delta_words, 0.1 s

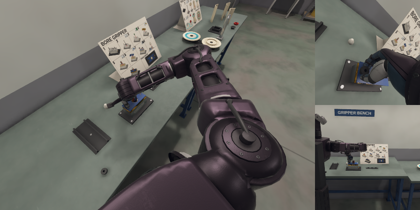R -163 514 349, 5 99 -9, -51 10 85, 21, tips 11 20 105, 20 54 106, 5 53 105, -8 34 51, -18 33 46. Base. Camera 617, 0 83 56, 100 0 0

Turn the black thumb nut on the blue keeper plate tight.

R left 1 down 1 ccw 8 open 5t500497500i500504500m500504500r500500501l500500501 B500500500
